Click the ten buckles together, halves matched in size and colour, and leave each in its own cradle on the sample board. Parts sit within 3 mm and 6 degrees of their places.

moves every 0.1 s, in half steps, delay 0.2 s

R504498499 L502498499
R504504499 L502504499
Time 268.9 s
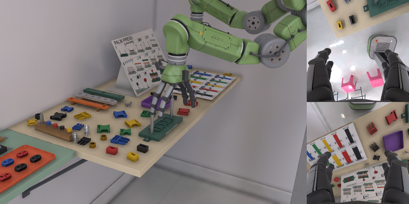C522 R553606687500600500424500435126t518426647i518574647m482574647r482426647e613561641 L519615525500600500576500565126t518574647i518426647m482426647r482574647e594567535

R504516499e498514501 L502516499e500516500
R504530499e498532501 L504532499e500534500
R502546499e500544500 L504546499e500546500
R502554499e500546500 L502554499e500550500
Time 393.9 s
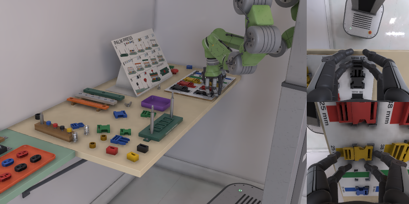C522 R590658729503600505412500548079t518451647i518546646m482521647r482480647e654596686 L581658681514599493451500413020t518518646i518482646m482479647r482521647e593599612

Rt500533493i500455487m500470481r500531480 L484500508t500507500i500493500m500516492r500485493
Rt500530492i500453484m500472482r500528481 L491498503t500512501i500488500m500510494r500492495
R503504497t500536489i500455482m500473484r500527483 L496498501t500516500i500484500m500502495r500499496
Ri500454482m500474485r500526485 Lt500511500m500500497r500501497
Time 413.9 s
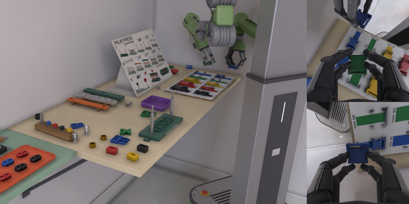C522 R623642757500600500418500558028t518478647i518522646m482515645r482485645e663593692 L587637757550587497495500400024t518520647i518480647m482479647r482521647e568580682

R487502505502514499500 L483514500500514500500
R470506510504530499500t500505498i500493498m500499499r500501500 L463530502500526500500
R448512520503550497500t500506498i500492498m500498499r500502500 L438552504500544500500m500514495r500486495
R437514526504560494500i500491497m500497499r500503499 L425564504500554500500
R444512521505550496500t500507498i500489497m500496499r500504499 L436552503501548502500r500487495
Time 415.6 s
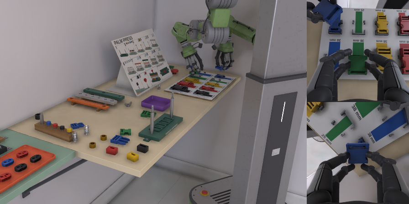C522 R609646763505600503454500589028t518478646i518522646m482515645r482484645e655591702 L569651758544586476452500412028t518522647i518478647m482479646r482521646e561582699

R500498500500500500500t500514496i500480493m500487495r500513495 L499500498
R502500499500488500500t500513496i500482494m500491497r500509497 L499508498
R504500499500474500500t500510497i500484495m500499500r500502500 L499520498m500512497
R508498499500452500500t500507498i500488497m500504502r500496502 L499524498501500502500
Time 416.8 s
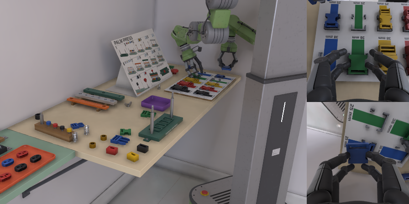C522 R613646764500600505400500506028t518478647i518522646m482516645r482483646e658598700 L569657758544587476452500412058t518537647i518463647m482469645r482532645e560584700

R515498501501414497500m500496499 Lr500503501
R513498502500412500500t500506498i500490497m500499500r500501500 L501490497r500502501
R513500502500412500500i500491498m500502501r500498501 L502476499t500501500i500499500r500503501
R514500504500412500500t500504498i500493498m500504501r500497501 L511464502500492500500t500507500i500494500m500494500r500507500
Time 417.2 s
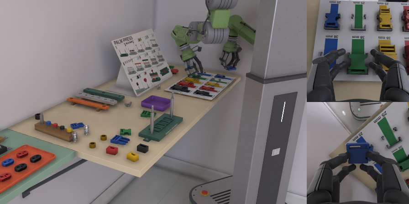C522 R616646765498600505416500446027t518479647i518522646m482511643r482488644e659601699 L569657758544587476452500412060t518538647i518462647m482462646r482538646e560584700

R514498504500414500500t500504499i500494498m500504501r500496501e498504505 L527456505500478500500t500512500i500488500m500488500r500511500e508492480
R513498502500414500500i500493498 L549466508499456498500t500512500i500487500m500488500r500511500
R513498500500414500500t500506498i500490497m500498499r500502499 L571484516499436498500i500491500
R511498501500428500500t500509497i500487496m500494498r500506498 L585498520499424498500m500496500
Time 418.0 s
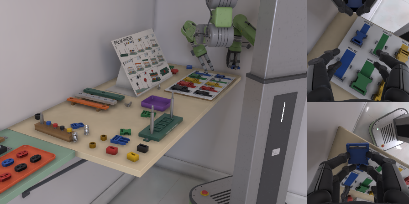C522 R621646767495600500510500400027t518479646i518522646m482510643r482490643e658604701 L590648764548587506514500401087t518552647i518448647m482449647r482551647e570586683

Rt500506498i500491497m500503501r500497501 L511500502
Rt500505499i500492498m500504502r500496502
Ri500493498m500504501r500496501 L499498498502500499500
R501498497m500502501
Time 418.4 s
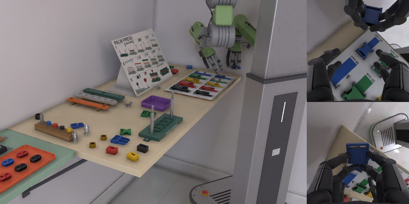C522 R621646767495600500512500401027t518478647i518522646m482511644r482488644e658604701 L595648766547587515531500405087t518552647i518448647m482448647r482551647e571587680

Rm500502500
hold
L501500497
R501498496i500492498m500499500r500501500 L502500495
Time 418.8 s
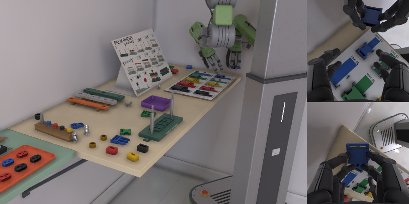C522 R621646767495600500512500401028t518478647i518522646m482514644r482485645e658604701 L595648766547587516531500405087t518552647i518448647m482448647r482551647e571587679

Rt500506498i500491497m500498499r500502499
Ri500490497
Rm500498500
Rt500507498r500501500
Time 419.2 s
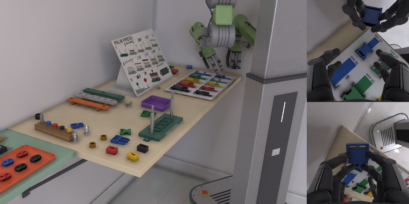C522 R621645766495600500512500401027t518478647i518522646m482513644r482486644e658604701 L595648766547587516531500405087t518552647i518448647m482448647r482551647e571588679

Ri500489497m500498500r500502500 B500500501
Ri500490497m500499500r500501500 B500501509
Rt500506498i500491497m500501500r500499500 B500503521
Rt500505499i500492498m500502501r500498501 B499505535
Ri500493498m500503501r500497501 B499506548
Rt500504499 B498507559
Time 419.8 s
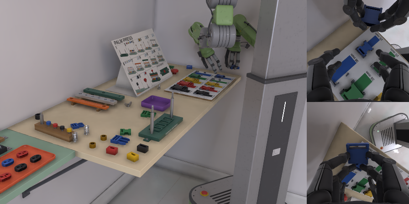C522 R616646766495600499516500401027t518478647i518522646m482512644r482487644e655604702 L591648764547587517535500406087t518552647i518448647m482448647r482551647e569587675

Ri500494499 B498509568
Rm500502501r500498501 B498510573
Rm500501500r500499500 B498510577
Rm500501500r500499500 B498510579
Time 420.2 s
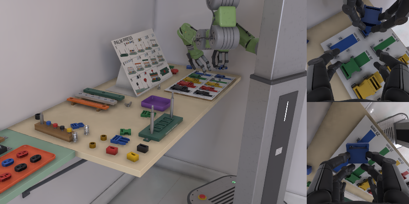C522 R594646760495600499533500406028t518478647i518522646m482514645r482485645e643604704 L569648754543587525550500414087t518552647i518448647m482448647r482551647e563588662

B498510578
B498509573
Ri500493498m500499500r500501500 B498508566
Rt500505499i500492498 B499507556
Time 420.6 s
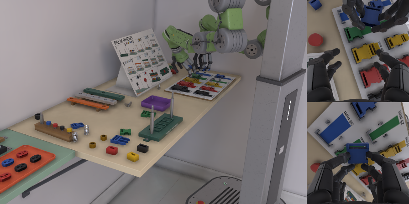C522 R568646747495600498553500415028t518478647i518522647m482515645r482484645e628604704 L545648736536587535569500427087t518552647i518448647m482448647r482551647e560588645

B499506546
Ri500493498 B499504533
Rt500504498i500494498m500501500r500499500 B500503520
Rt500503499i500495499m500502501r500498501
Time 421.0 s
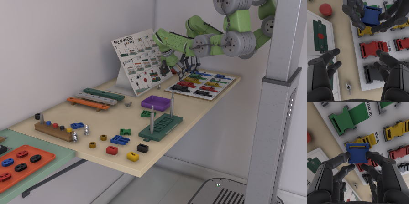C522 R552645735496600497566500425028t518478647i518522647m482514645r482485645e620604702 L532648720531586540579500439087t518552647i518448647m482448647r482551647e560588634

Ri500496499m500503501r500497501
Rt500505499i500493498m500500499r500501500
Ri500492498m500497499r500503499
Rm500497499
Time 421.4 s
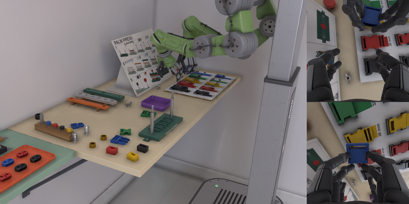C522 R550646733496600497567500426028t518478647i518522647m482516646r482483646e619604702 L530648718530587540580500441087t518552647i518448647m482448647r482551647e560588633

Rt500505498
Ri500493498m500501500r500499500
Rt500504498i500494498
Ri500493498
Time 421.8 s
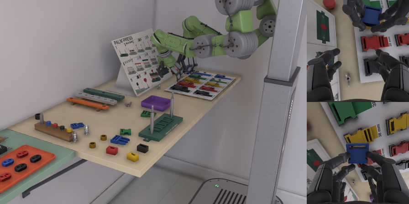C522 R550645733496600497567500426028t518478647i518522647m482514645r482486645e619604702 L530648718530587540580500440087t518552647i518448647m482448647r482551647e560588633

Rt500506498i500491497m500498499r500502499
R502498499t500510498i500487496m500494498r500507498
R496488508500512500500t500512496i500483494m500490496r500510496 L511498490497498503500
R490476520499530498500m500493497r500507497 L526498476491498505500
R480472541501556497500t500509498i500487496m500499500r500501500 L544496462484496510500e536506471
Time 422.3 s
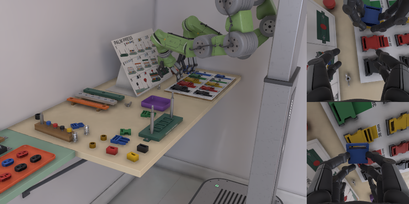C522 R550645734496600497565500424027t518479647i518522646m482510643r482490643e618604702 L530648717529587540581500441087t518552647i518448647m482448647r482551647e561588633

R473480558503578497500t500506498i500490497m500504502r500495502 L561498450477494514500e548516460
R468490568503590497500t500505499i500492498m500506503r500494503 L572498439474492517500e551522453
R469496570501594497500t500504499i500494498m500507502r500493502 L575498436470492519500e547522452
R479498562501594497500t500503499i500495499m500506502r500494502 L577500434470492519500e538518455
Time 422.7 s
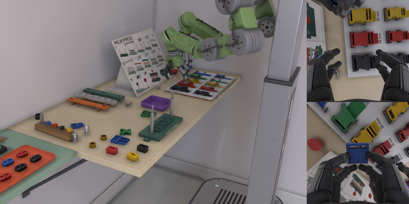C522 R545641745497600499520500402027t518478647i518522646m482510644r482489644e610599708 L541648707518594528583500444087t518552647i518448647m482448647r482551647e571590624

R489496554501594497500i500496499m500505501 L579502433470492517500e531516460
R504498543502594499500i500494498m500501500r500499500e487490513 L577504435469492515500e520504466
R518498534503594503500t500506498i500491497m500497499r500503499e506492506 L572508439471492514500e512504475
R530498526503596503500t500508498i500488496m500494498r500506498e510498499 L557512451477494512500e507502483
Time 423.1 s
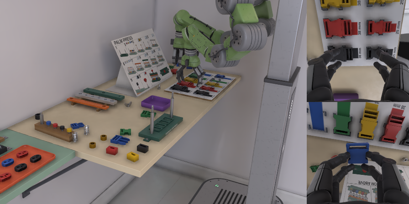C522 R542641757500600500454500411028t518478647i518522646m482516645r482483645e604595714 L556649693504600509586501450087t518552647i518448647m482448647r482551647e577593615

R538498519505594502500t500509497i500487496m500493498r500507498e510504499 L542516462482496508500e503500490
R541500515505592502500r500504498 L524512477489498504500
R541500515505592502500t500508498i500489497m500499500r500501500 L509506490
R543498515504594501500t500506498i500491497m500503501r500497501
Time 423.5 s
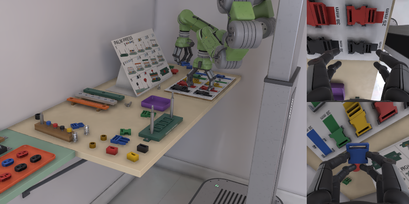C522 R549641762499600503408500460027t518478646i518522646m482510643r482490643e608595712 L565651685497600496588501452087t518552647i518448647m482448647r482551647e578593611

R541498514506594500500t500505499i500492498m500504502r500495502
R543498515506594498500t500504499i499493498m500505501r500495501
R543498515506594498500i499494498m500504501r500496501
R541498515504594499500
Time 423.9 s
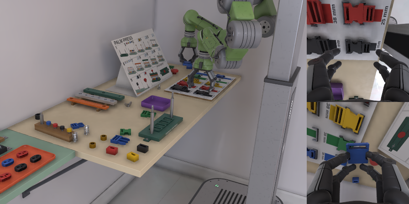C522 R558641766502600507404500527028t518478647i518522646m482513645r482486645e612593710 L565651685497600496588500452087t518552647i518448647m482448647r482551647e578593612

R539500516504594499500t500506498i499492498m500499500r500501500e505492502
R542500517503594497500t500507498i499489497m500496499r500504499e500498506
R542500517502594495500t500508498m500495499r500505499e499498509
R540510518502594495500m500497499e498500511
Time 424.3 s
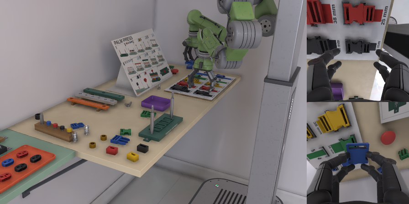C522 R566641769508600506442500582028t518478647i518522646m482514645r482485645e613591710 L565651685497600496588500452087t518552647i518448647m482448647r482551647e578593612

R541528515502594495500t500506498i499490497m500500499r500500499e500502513
R543542515501594496500t500505499i499492498m500503501r500497501
R542544517501594496500t500503499i499494499m500505502r500495502
R534538514501576496500
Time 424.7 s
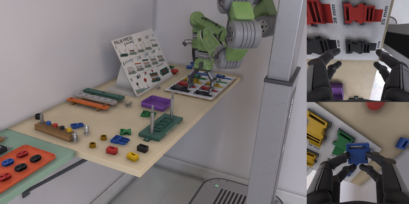C522 R575646773513599499507500600028t518478647i518522646m482512644r482488644e613590713 L565651685497600496588500452087t518552647i518448647m482448647r482551647e578593612

R524526509501554497500i499495499m500503501r500497501
R512514504502528499500r500498500
R504504501500510500500
Rt500504499i499493498m500499500r500501500
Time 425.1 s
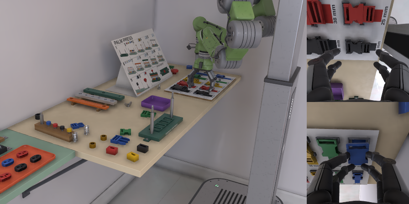C522 R580653775514599493547500588028t518478647i518522647m482516646r482483646e614590715 L565651685497600496588500452087t518552647i518448647m482448647r482551647e578593612

Rt500505498i499492497m500498499r500503499
R501498497t500506498i499491497m500497499
R501508497502500499500 L501514497
R501522497t500507498i499490497m500497499r500503499 L501532497t500496500i500501500m500502500r500499500
R499524498 L501536497t500490500i500507500m500507500r500494500
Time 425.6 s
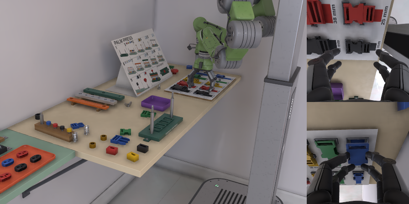C522 R580653775514599492547500588028t518478647i518522646m482514645r482485645e614590715 L565652685497600496588500452087t518552647i518448647m482448647r482551647e578594612

R497518499t500506498i500491497 L500528500500500500500t500487500i500511500m500512500r500489500
R497510499t500503499i500496499m500501500r500499500 L502516499t500491500i500511500m500512500r500489500
R497504499t500499500i500501500 Lt500501500i500512500m500512500r500489500
Ri500501500m500503501r500497501 L501500497t500508500i500499500m500512500r500488500
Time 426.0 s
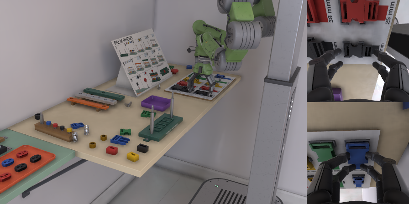C522 R580658775514599493548500588028t518478647i518522646m482512644r482488644e613592715 L565658685498600495588500453070t518542647i518455647m482457647r482544647e578596612

Rt500498500i500502500m500503501r500497501 Li500499500m500512500r500488500
Rt500497500i500502500m500504500r500496500 Lm500512500r500488500
Rt500499500i500501500m500502500r500498500 Lm500512500r500487500
Rt500494500i500506500m500510501r500490501 Lm500512500r500487500
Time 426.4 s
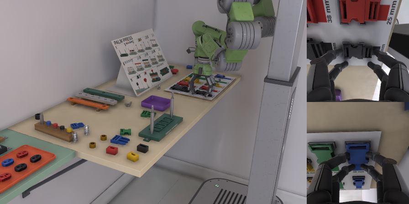C522 R580658775514599493547500588032t518476647i518524646m482515645r482485645e613592716 L565659685497600495588500453078t518549647i518455647m482471647r482531647e578596612

Rt500489500i500511500m500517502r500484502 Lt500496500i500503500m500502500r500497499
Rt500487500i500514500m500520501r500481501 Lt500486499i500518498m500511495r500488494
Rt500492500i500509500r500486501 Lt500474497i500535493m500525487r500475487
Rm500508500 Lt500467492i500548484m500536478r500464478
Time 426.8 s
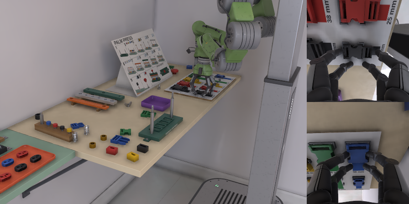C522 R580658775514599493547500588048t518467647i518532647m482527646r482473646e613592715 L565659685497600495588500453076t518547647i518455647m482481647r482519647e578596612

Li500545485m500526484r500474484
Lm500520488r500480488
Rr500499500 Lr500481488
Lt500473493m500519488r500482488
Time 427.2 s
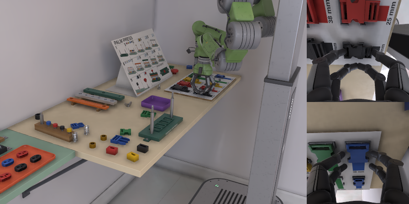C522 R580658775514599493547500588060t518462647i518538646m482537646r482463647e613592715 L565658685497600496588501452059t518539646i518463646m482495640r482505639e578596611

Lm500518488
Lr500483488
Lm500517488
R502490499 Lm500516488r500484488
R500480500 Lr500484489
R495470504500494500500 Lm500515490r500485490
R487464511500484500500t500502500i500498500m500499500r500502500 Lm500514490r500486490
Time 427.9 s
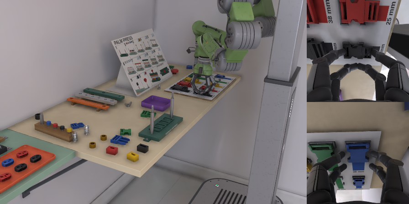C522 R580657776514599493547499588060t518462647i518538646m482538646r482462647e613591715 L565658685497600496588501452060t518539646i518463646m482495638r482505638e578596611

R476466521500470500500t500505500i500495500m500495500r500505500 Lr500487490
R466472531500458500500t500505500 Lm500513491r500487491
R457480540500446500500t500505500i500495500m500495500r500505500 Lm500512491r500488491
R449486549500436500500t500505500i500495500m500495500r500505500e461508541 Lm500511492r500488492e499498503
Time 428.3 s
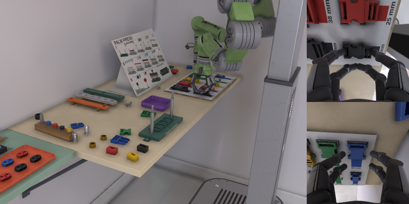C522 R576650779515599495533499594054t518465647i518535647m482535646r482465647e610589719 L565658685497600496588501452060t518539646i518463646m482495637r482505637e578596611

R446492552500432500500t500502500i500497500m500497500e458512544 Lr500489492e499496503
R444496553500430500500t500510498i500485497m500486497r500515497 Lt500477495i500536489m500509495r500492495
R443498551501430502500t500501500i500499500m500499500r500502500 Lt500490498i500516497m500499498r500501498
R445498550501430502500i500501500 L501502496t500501500i500499500m500492500r500508500
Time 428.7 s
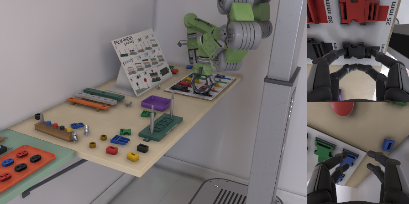C522 R566648790516599502488500599045t518470647i518530647m482530646r482470647e601590729 L565658685497600496588501452060t518539646i518463646m482495636r482505636e579595611

R446498552503430501500i500505501m500505501 L501500496t500501500m500491501r500508501
R446498552503430501500t500499500 Lt500501500i500498500m500494501
R445498550503430501500 Lt500502500i500497500m500497501
R445496550501432504500r500499500 L501500497t500504500i500494500m500494503r500506503
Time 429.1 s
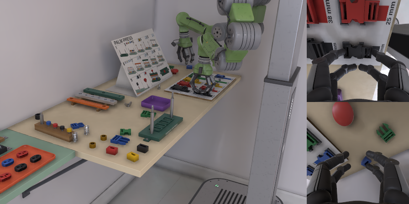C522 R554648801514599509441501581041t518471647i518528646m482529646r482472647e593590737 L565658685497600496588501452063t518541646i518462646m482488636r482512636e578595611

R449498547501434504500 L501490497t500510500i500487500m500478508r500522508
R454500545503438501500 L499476496t500500501i500499501m500481510r500519510
R462502536503450501500 L483460489500504500500t500489501i500511501m500493507r500507507
R473502526503464501500 L463452479502510499500i500512501m500500503r500500503
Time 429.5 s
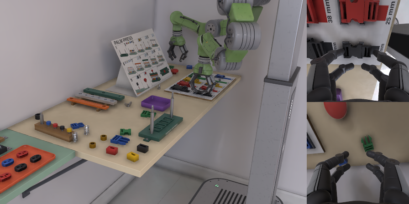C522 R543648812507599513410501544041t518471647i518529646m482529646r482471647e586586745 L565657685497600495588500452077t518548646i518454646m482474642r482526642e579594611

R486502513501478502500 L432438462503518497500t500488500i500512500
L402424447505526496500t500488500i500511500m500504500r500496500
L386416438505532496500t500494499i500510498m500510498r500490498
L381414437503532497500t500499500i500502500m500501500r500499500
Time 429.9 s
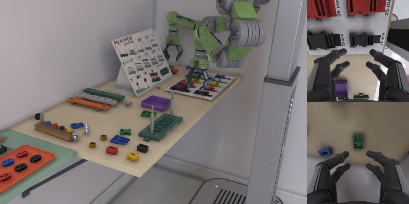C522 R537649817504599515402501522041t518471647i518529646m482529646r482471647e584584748 L555645680499600498583500444049t518533647i518467647m482470647r482530647e580590607

L381440437501532497500t500498500i500502500m500501500r500499500
L379474438502532499500t500486496i500516495m500515495r500485495
L381494435502532499500t500499500i500501500m500500501r500499500
L382498433502530499500t500501501i500498501m500497501r500503501
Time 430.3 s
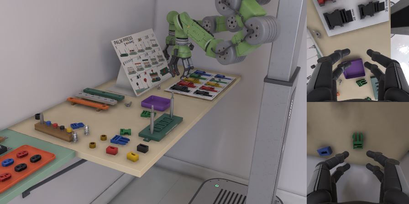C522 R537649817504599515402500522041t518471647i518529646m482529646r482471647e584584748 L530631667502600501568500427037t518527647i518474647m482475646r482525646e578588612

L384500428500528500500t500505502
L389500422498526505500
R501498497 L402500411498524505500
L416498398498522505500
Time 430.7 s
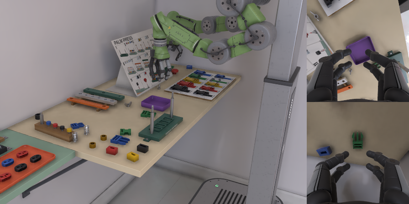C522 R537649817504599515402500522041t518471647i518529646m482529646r482471647e584584748 L506631654504600502551500414033t518525647i518476647m482476647r482524646e568589617

L437498384499522503500
L457500373499522498500
L472502368501522496500
L479510365502522493500e474492473
